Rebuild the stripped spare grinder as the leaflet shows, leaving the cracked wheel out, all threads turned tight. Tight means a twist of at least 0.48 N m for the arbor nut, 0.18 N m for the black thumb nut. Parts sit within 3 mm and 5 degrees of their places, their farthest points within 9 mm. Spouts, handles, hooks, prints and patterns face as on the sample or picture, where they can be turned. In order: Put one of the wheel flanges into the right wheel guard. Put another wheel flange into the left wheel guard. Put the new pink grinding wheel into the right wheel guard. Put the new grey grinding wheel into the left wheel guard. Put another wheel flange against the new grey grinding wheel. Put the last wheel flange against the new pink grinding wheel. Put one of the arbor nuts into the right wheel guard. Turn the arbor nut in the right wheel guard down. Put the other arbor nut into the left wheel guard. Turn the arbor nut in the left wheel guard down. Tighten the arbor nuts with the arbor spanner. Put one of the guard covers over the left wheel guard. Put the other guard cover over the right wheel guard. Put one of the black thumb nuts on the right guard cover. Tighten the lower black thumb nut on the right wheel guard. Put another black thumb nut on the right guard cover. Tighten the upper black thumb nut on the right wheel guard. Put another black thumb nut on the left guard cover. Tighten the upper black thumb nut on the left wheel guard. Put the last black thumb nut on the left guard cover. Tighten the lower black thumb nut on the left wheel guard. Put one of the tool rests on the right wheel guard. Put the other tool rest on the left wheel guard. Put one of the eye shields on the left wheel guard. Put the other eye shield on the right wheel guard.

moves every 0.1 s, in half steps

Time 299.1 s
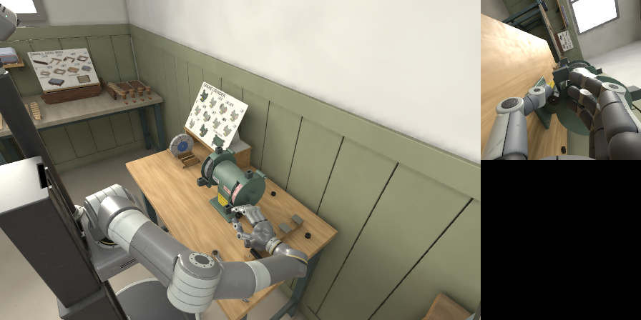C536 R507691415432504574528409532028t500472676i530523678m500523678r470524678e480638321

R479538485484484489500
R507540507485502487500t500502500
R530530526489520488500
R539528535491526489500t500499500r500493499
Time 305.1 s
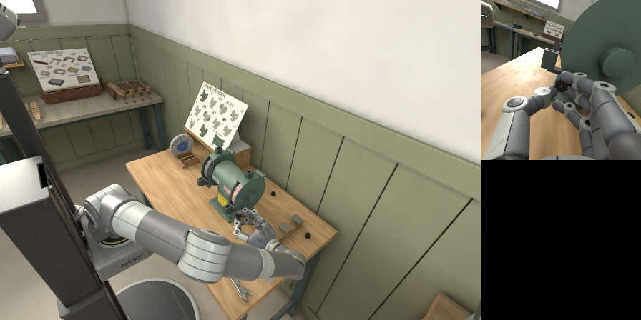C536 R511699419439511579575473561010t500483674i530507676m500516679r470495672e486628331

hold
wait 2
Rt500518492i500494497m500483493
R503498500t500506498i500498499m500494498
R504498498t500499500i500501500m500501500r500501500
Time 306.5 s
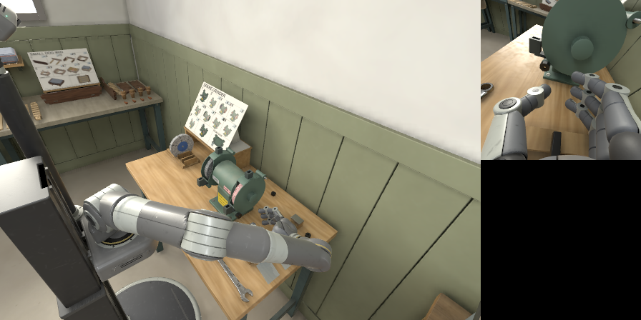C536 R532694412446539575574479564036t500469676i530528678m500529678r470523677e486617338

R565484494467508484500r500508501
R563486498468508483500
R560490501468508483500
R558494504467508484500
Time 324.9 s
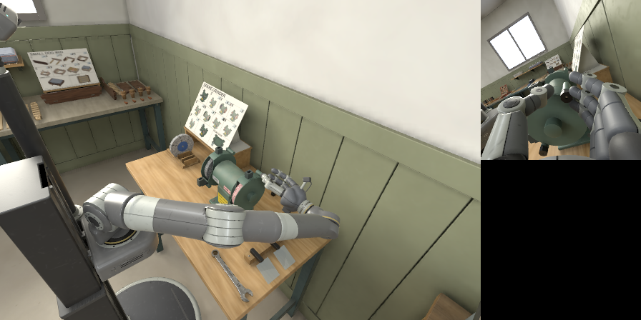C536 R537659438436495576565549558031t500475676i530523678m500529679r470526678e496626352

R472552480479482485500m500494499r500496500
R497542500483500486500m500490498r500499500e498490503
R521534522486518488500i500494499e496482499
R527494524500520500500m500499500
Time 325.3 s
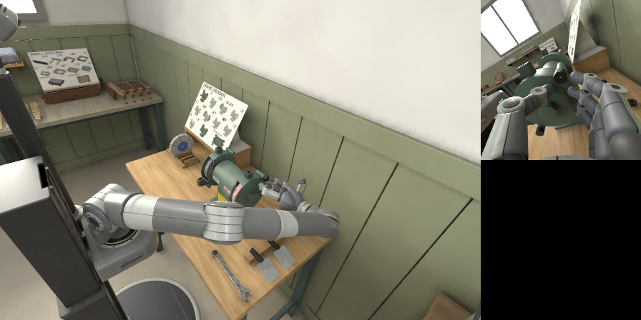C536 R536669438436510576570549552025t500474676i530525678m500523678r470523678e495624353

R526462518515516510500
R526452518521516515500
R525446520520516517500t500505499
R500458503517500514500t500508498
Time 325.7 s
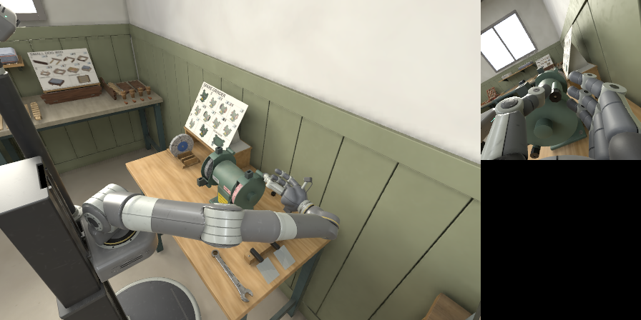C536 R541659442445495583571550550028t500471676i530523678m500523678r470523678e495625351

R472470480516482509500t500504499
R470504474501480498500t500501500
R475538483484484488500
R471548482479484485500r500491498
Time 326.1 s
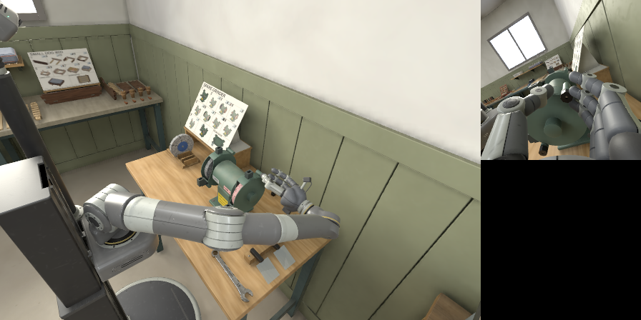C536 R537659438436494576565549559032t500474676i530523678m500530680r470526679e495627351

R472554480479484485500m500493498r500496499
R497544500483500486500m500489497r500499500
R522538521485516487500m500492498
R530498523500520500500m500498500
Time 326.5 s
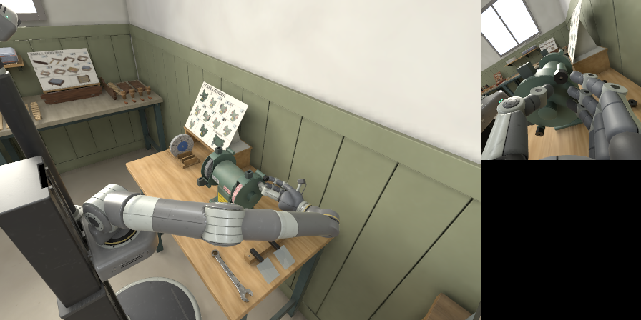C536 R536669438436510576570549552025t500474676i530524678m500523678r470523678e495625352

R526462518514516512500m500501500
R525450517520516517500
R525440520522516518500m500502500
R502456504517500514500t500508498
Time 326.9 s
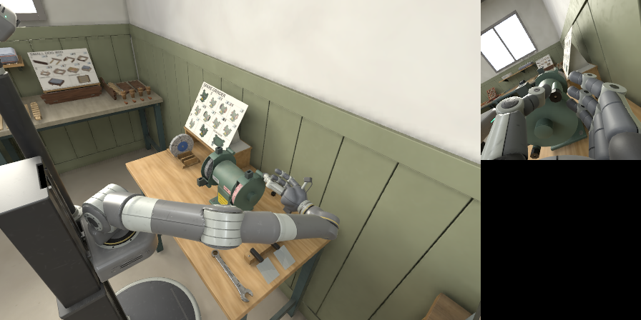C536 R541659442445494583571550550028t500471677i530523678m500523678r470523678e495626350

R473472479514482508500t500504499
R470504474500480497500t500501499
R475536483485484490500
R473548483479484485500r500492498
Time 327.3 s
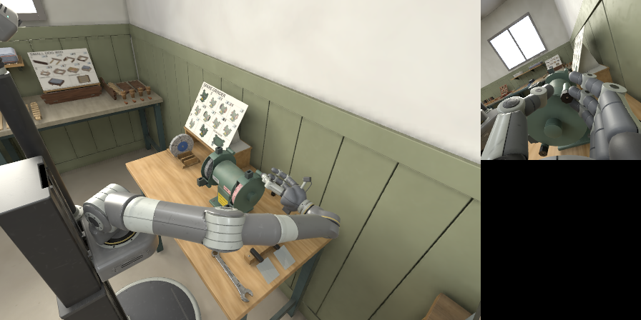C536 R537658438436493576565548559029t500475676i530523678m500527678r470529679e495628351

R469560481478484487500m500496500r500492498
R490530498492500497500m500489498r500498499
R513510516502516504500
R514504515505516506500m500497499r500501500
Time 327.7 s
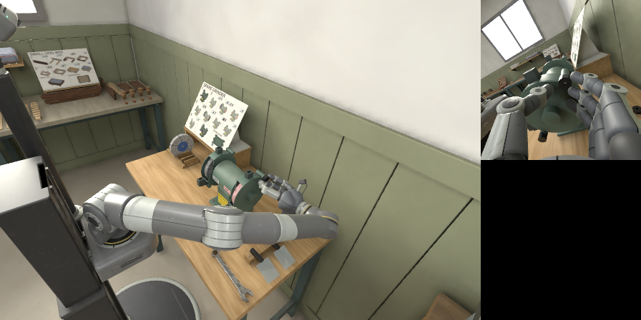C536 R535665438436501576567550556025t500474675i530525678m500523678r470522678e495627350

Rm500501500
R502500501
hold
Rt500503500i500496500m500496500r500497500
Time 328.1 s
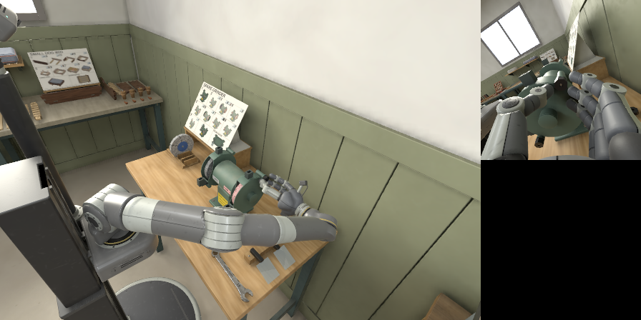C536 R536666439438499578568550554026t500474675i530523678m500524678r470523678e495627350

R499500502t500504500i500495500r500496500
R498500503i500495500
R498500503499500502500t500504500i500495500m500496500r500496500
R497498500497500505500t500504500i500495500m500496500r500496500
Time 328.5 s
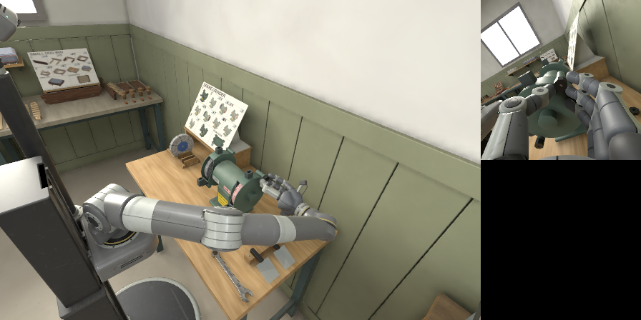C536 R536666439438499578567550554018t500478675i530518678m500519678r470519678e495627350

R498498499494500505500i500495500m500496500r500496500
R498500499493500507500t500498500i500495500m500496500r500496500
R500500500492500511500i500495500m500501500r500496500
R500498500490500515500i500499500m500501500r500496500
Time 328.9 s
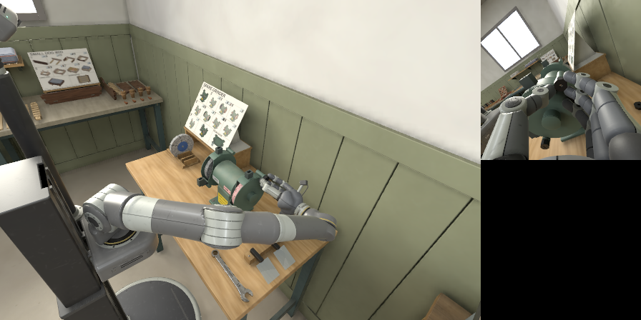C536 R536665439438499579564557551015t500478676i530513678m500516678r470514678e495626350

R498498499487500515500r500496500
R496498499486500517500r500496500e500494500
R497498498482500522500i500501500r500496500
R497498498479500527500r500496500
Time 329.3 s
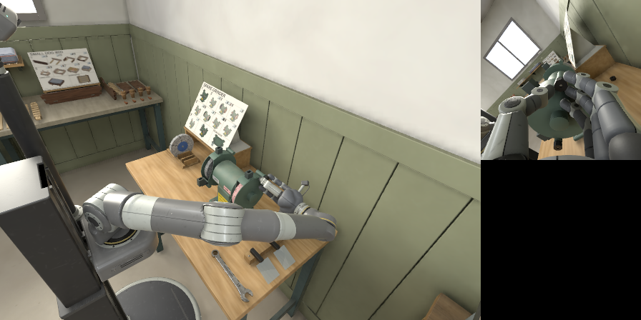C536 R535665438438500579553574542018t500477675i530513678m500518678r470509678e494624351

R497498498477500530500t500505499i500497499m500497499r500499499
R497498498477500530500t500516494i500491496m500491497r500494497
R497496498478500528500t500525489i500485494m500486495r500489495
R498496499478500528500t500525488i500484493m500486494r500489495
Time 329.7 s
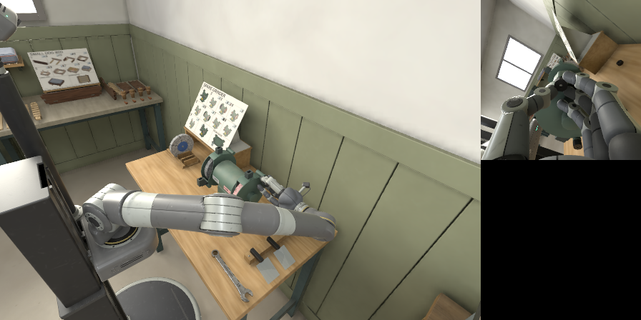C536 R534664438438500579534590527008t500483674i530512678m500514677r470502675e494620354

R500496497477500530500t500523489i500483493m500486494r500491496
R501496498477500530500i500483493m500486495
R501496498478500531500
R503496500479498529500
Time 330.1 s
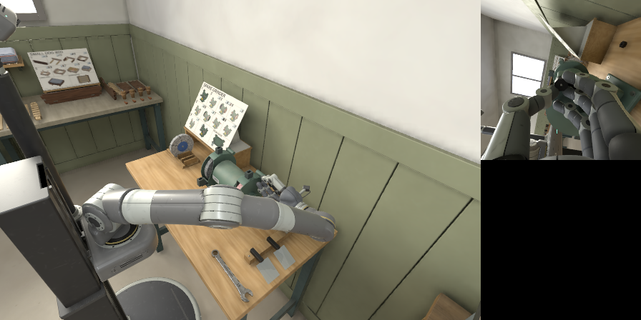C536 R534663438439499579513599511005t500485673i530511678m500513677r470496672e494616357

R503498500483498520500i500483493
R503498500488500514500
R503498500491500513500
R503500500492500511500
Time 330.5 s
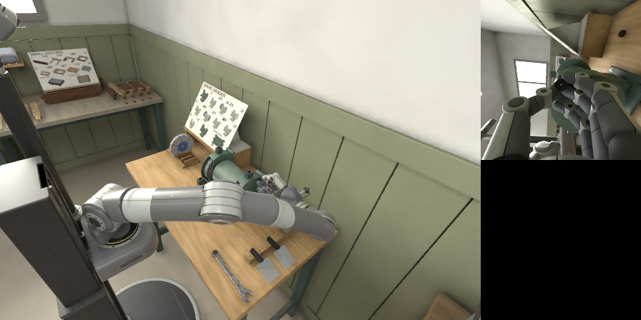C536 R534663438439500579502600502005t500485673i530511678m500513677r470495672e494614359

R503500500492498511500
R503498500492498511500
R500502500502500497500
R500502500
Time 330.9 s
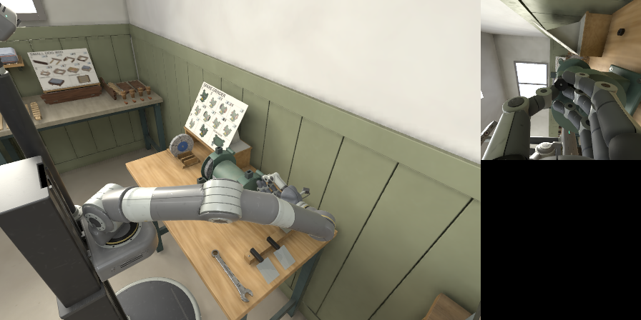C536 R534663438439501579503600501005t500485673i530511678m500513677r470495672e494613359

hold
hold
hold
R503500500t500510496i500492497m500493498
Rt500501500i500499500m500499500
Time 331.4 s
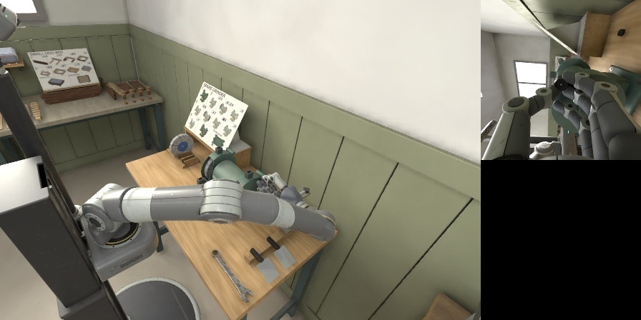C536 R534663438439501579502600501006t500485674i530511678m500514677r470495672e494613359

R504500498t500499500i500501500m500501500r500502500
R505500496t500498500i500503500m500503500r500503501
R512500486t500497499i500504499m500504499r500505500
R524500473498500499500t500491500i500512499m500509500r500515503
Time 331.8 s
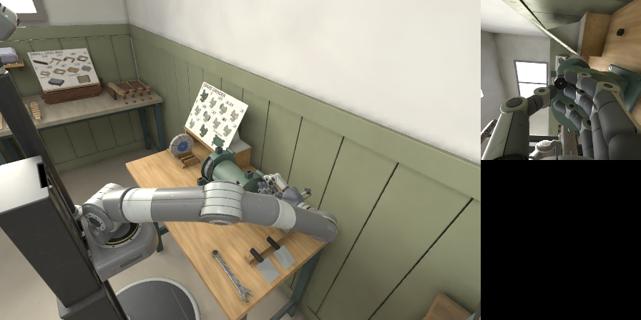C536 R536663436439501579502600501012t500481674i530515678m500517677r470499672e494615359

R535500461494498488500t500484501i500515499m500512501r500524505
R541498463488494475500t500487502i500513500m500510501r500525505
R545490485485492470500t500494501i500507500r500519503
R544484514486490468500t500499501m500503500r500511502
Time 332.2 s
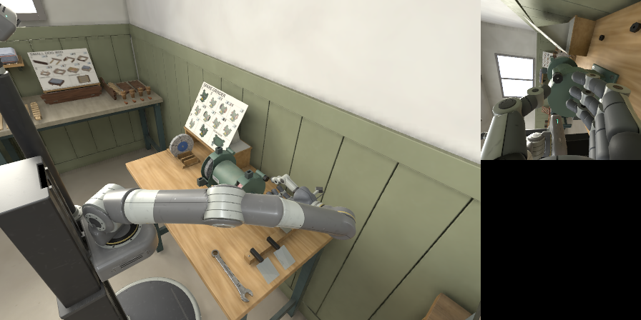C536 R544662430437516576517598494035t500469675i530529678m500527678r470523677e496618360

R534482536487488466500
R523482548489486468500
R516486553489486468500
R514494554489486468500r500501500
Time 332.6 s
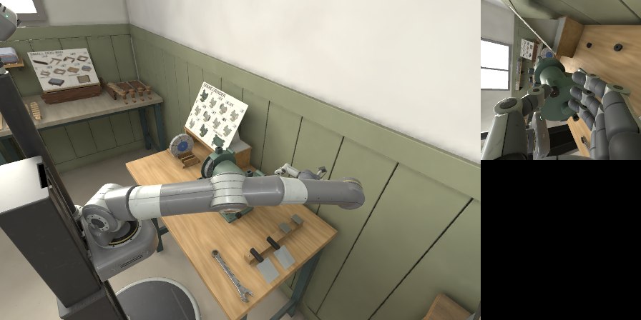C536 R550659440437541566545588487035t500469676i530529678m500528678r470528678e498618372

R512504550490484469500
R509512546490482469500
R509520543490482469500
R506522541493482468500
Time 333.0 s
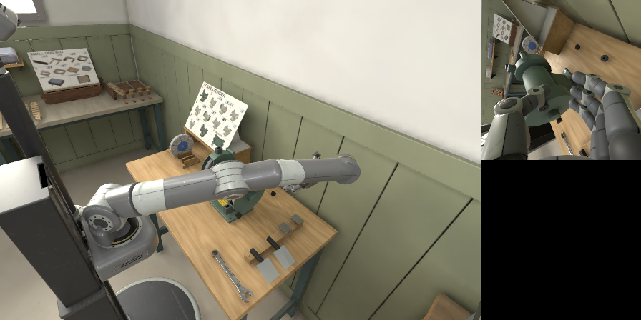C536 R552663450441560554566574489035t500469676i530529678m500528678r470528678e498617385

R504526537493482468500
R503528534492480470500
R503530534492480470500
R503532534492480470500
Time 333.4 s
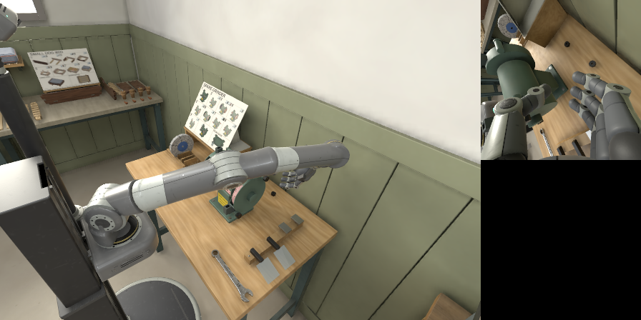C536 R553670457449576541582557497035t500470676i530529678m500528678r470528678e496614392

R501532530493478471500
R501534530493478471500
R501536530492478473500
R498536530492476473500
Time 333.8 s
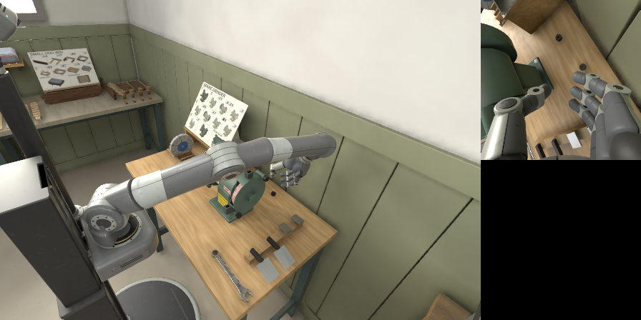C536 R553678464460587529592538510035t500470676i530529678m500528678r470528678e494609397

R498540530491476471500
R500538532491476471500
R500540532491476474500
R500544532491476474500e492492519
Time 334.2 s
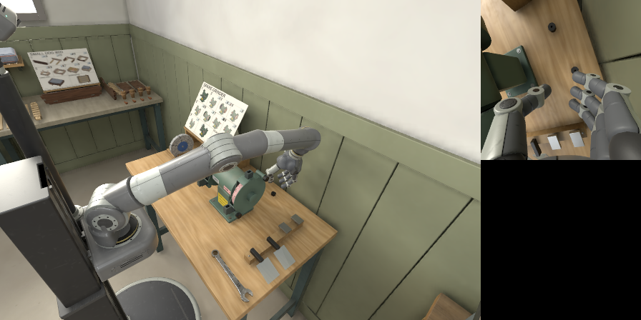C536 R553688470474595516594521526035t500470676i530529678m500528678r470528678e491606403

R501548533491474474500
R500548534490474473500
R503554534488476475500
R503558534487476476500
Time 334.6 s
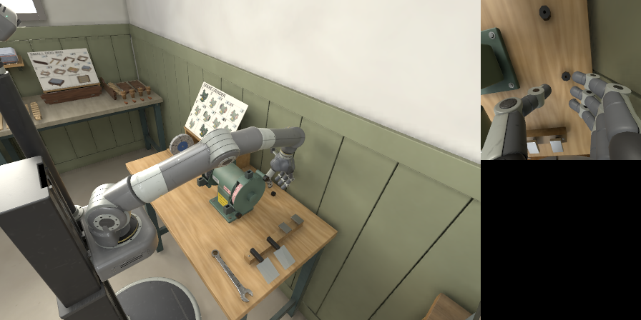C536 R554699477491599505590506544035t500470676i530529678m500528678r470528678e489606409

R504558525489480480500
R506548516493486485500
R503526507496492492500
hold
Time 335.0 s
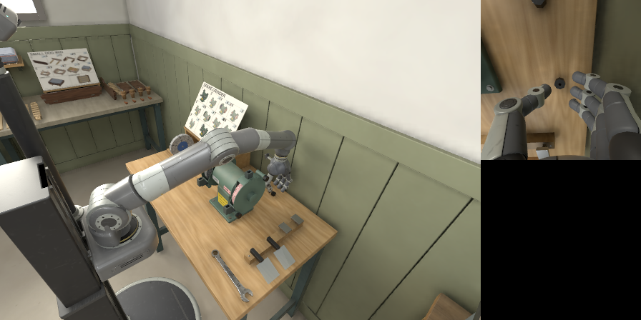C536 R555708481499600499586501552035t500470676i530529678m500528678r470528678e489609415

hold
hold
hold
R500500500
R500500500501504498500
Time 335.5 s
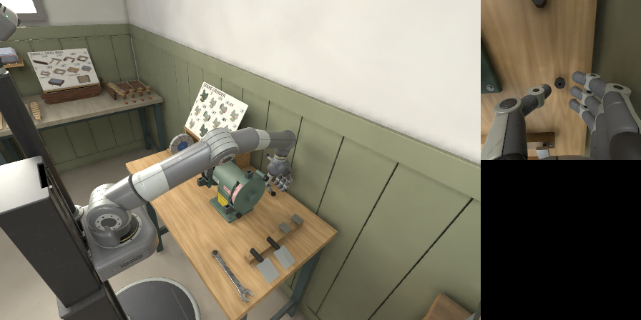C536 R555708480499600499586501552035t500470676i530529678m500528678r470528678e489608415

R500500500501528498500
R500502500500548500500
R497512500500536500500
R497524498
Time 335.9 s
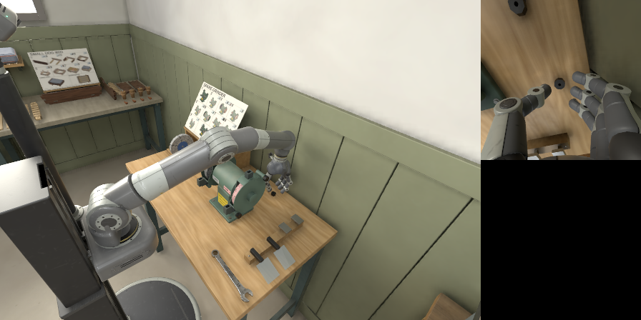C536 R555709480500600499596500529035t500470676i530529678m500528678r470528678e488608416

R498526499
R500524500
R499522502e507512493
R498520499
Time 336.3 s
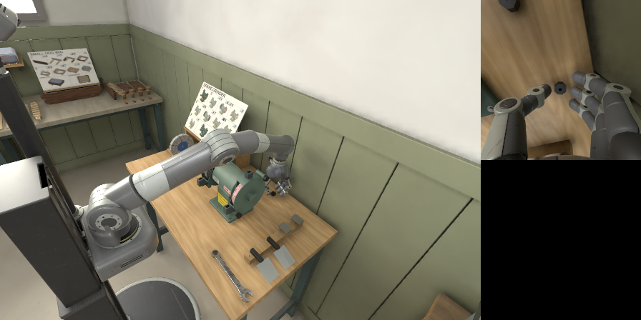C536 R555714480500600499596500529035t500470676i530529678m500528678r470528678e489610416

hold
R500502500
hold
hold
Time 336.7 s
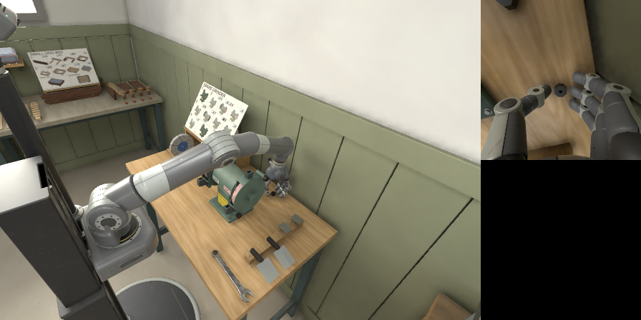C536 R555716480500600500596500529035t500470676i530529678m500528678r470528678e490611415

Rt500504500i500497500m500496500r500496500
Rt500512500i500489500m500488500r500488500
hold
Rt500505500i500490500m500495500r500495500
Rt500500499i500496500r500496500
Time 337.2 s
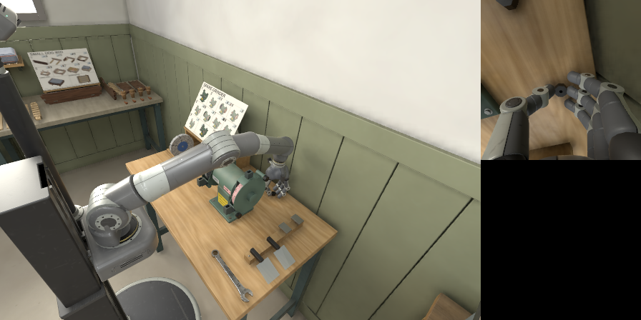C536 R555716480500600500596500529020t500477676i530519678m500521679r470518678e490611415

Rt500504499i500501500m500496499r500499500
Rt500508497i500500499m500494498r500497499
Rt500513496i500498498m500492497r500496498
Ri500496499m500491497r500496498
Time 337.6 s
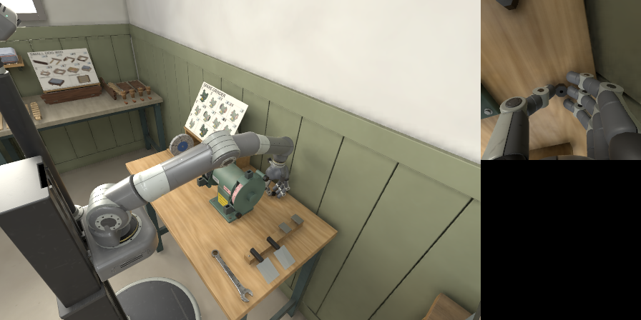C536 R555716480500600500596500529019t500479675i530518677m500522679r470516677e490611415

Rm500490497
Ri500498500m500487496r500498500
Rr500498500
Rm500486496
R500498500
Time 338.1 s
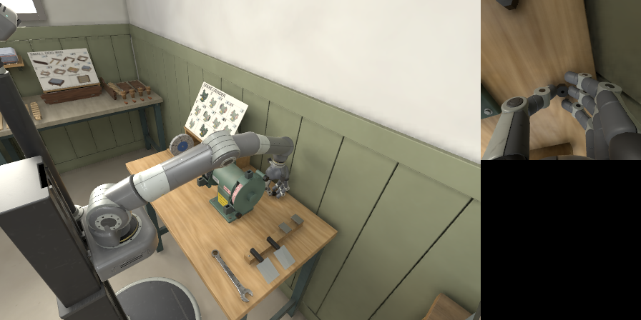C536 R555716480500600500596500529019t500481675i530515676m500523679r470512676e490611415

R500484500
R500466497
R495442487490496493500
R488426472479492488500
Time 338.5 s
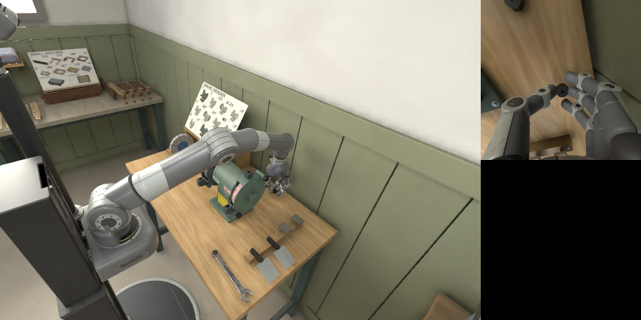C536 R555709479502600497595499530019t500481675i530515676m500523679r470512676e487606415

R480418469473488486500
R477420469469486488500
R471426479466484489500
R464430492465484490500
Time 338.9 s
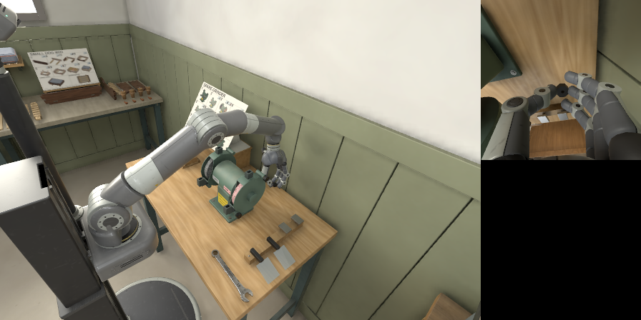C536 R550691472513596477592497540019t500481675i530515676m500523679r470512676e477593420

R460434501466484493500
R461438507466482496500
R461442510466480496500
R459446513465480497500e463496542
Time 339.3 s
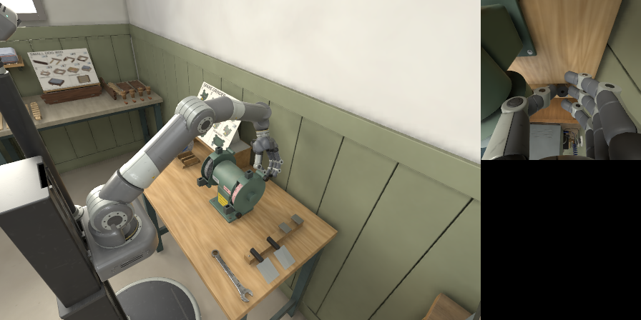C536 R542677473522588457585504552019t500481675i530515676m500523679r470512676e467588429

R459448513466480500500
R462452512466480503500i500499500m500485495
R462452515468480504500
R461454517468480504500
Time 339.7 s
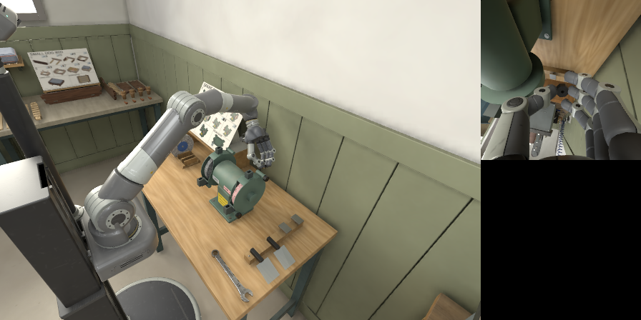C536 R534666475529576442576518562019t500481675i530514676m500523679r470512676e459587437

R462456515467482506500
R464456514467482509500
R462458515469480510500
R462458515469480510500
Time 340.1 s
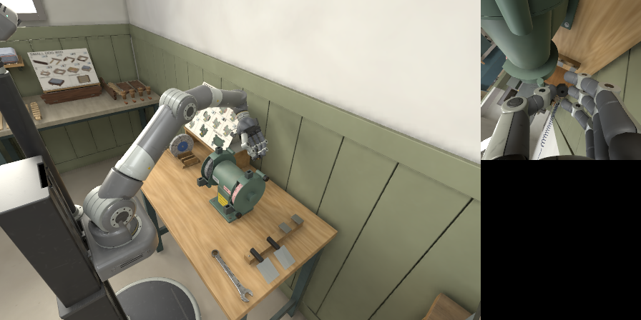C536 R526656478535563431564538567019t500481675i530514676m500523679r470512676e451588445

R464460516469482510500
R464462516470482511500
R464462516471482514500
R462462515471482514500
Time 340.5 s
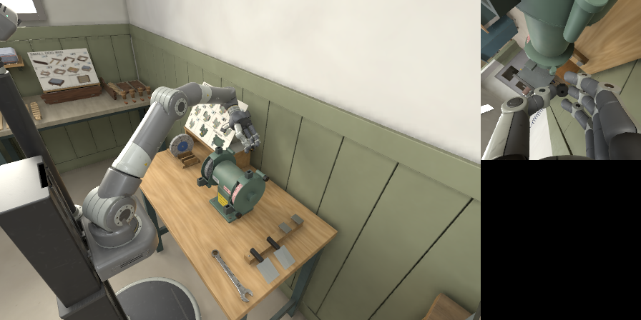C536 R518646482541550424550558564019t500481675i530514676m500523679r470512676e442589451

R460464518471482514500t500508498m500484495
R460466518471484514500
R459468520470484515500
R458472525470484515500
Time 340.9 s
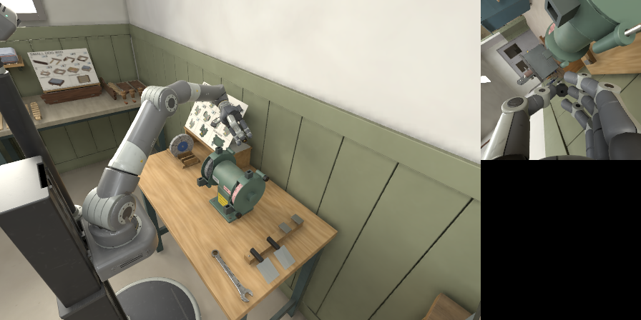C536 R509638486546538420534576556019t500481676i530514676m500523679r470512676e432589456

R454478527470484515500t500508497m500487495
R453484528471484517500t500507498m500488496
R452494530471486517500i500501500r500501500
R454506534470486518500t500506498m500487495
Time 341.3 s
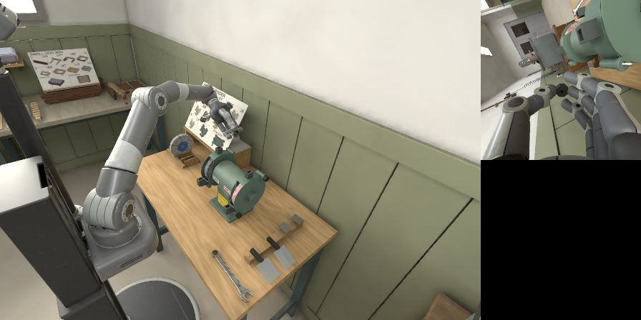C536 R499634492552526419518590541019t500480676i530514676m500523679r470512676e422593461

R458522536470486518500e469534527
R461534534471486517500
R468544531473488518500
R473550532472488519500t500508497i500499500m500487496r500499500
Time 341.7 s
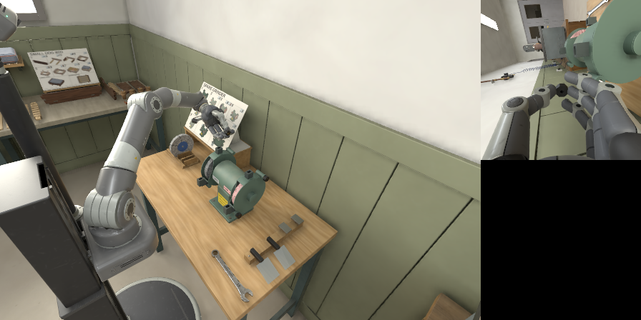C536 R490641500558516420501598521019t500480676i530515676m500522679r470513676e415601467

R473556532470488518500t500509497m500486496
R475560529470488518500t500510497
R478566524472488519500r500499500
R486566512473488518500
